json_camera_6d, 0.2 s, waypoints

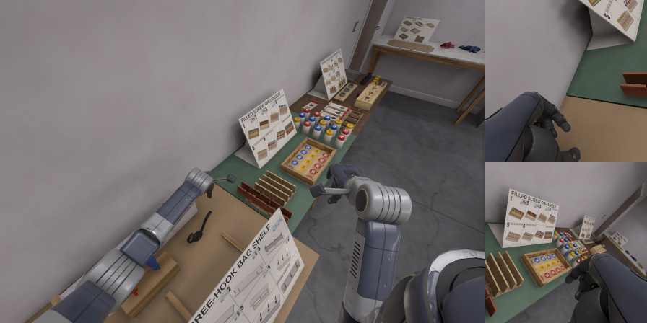R 258 78 608, 4 49 87, 14 -87 48, 42, tips 15 8 125, 15 86 126, 6 44 74, -10 40 66, -21 39 59. L -136 123 847, 0 70 72, 16 71 -69, 14, tips 15 -26 124, 15 -67 125, 7 -43 74, -10 -40 66, -21 -39 60. Base. Camera 1706, 0 -70 -71
{"right": {"position": [0.258, 0.078, 0.608], "rotation": [-0.989, -0.107, 0.101, 0.142, -0.866, 0.480], "gripper": 0.042, "thumb": [0.015, 0.008, 0.125], "index": [0.015, 0.086, 0.126], "middle": [0.006, 0.044, 0.074], "ring": [-0.010, 0.040, 0.066], "little": [-0.021, 0.039, 0.059]}, "left": {"position": [-0.136, 0.123, 0.847], "rotation": [0.987, -0.112, 0.111, 0.158, 0.707, -0.689], "gripper": 0.014, "thumb": [0.015, -0.026, 0.124], "index": [0.015, -0.067, 0.125], "middle": [0.007, -0.043, 0.074], "ring": [-0.010, -0.040, 0.066], "little": [-0.021, -0.039, 0.060]}, "base": [0.000, 0.000, 0.000]}

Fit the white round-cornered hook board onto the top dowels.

{"right": {"position": [0.257, 0.078, 0.606], "rotation": [-0.989, -0.107, 0.102, 0.143, -0.866, 0.479], "gripper": 0.041, "thumb": [0.015, 0.009, 0.125], "index": [0.015, 0.086, 0.126], "middle": [0.006, 0.043, 0.074], "ring": [-0.010, 0.040, 0.066], "little": [-0.021, 0.039, 0.060]}, "left": {"position": [-0.155, 0.147, 0.824], "rotation": [0.947, -0.228, 0.225, 0.320, 0.678, -0.662], "gripper": 0.015, "thumb": [0.015, -0.026, 0.124], "index": [0.015, -0.068, 0.125], "middle": [0.007, -0.043, 0.074], "ring": [-0.010, -0.040, 0.066], "little": [-0.021, -0.039, 0.060]}, "base": [0.000, 0.000, 0.000]}
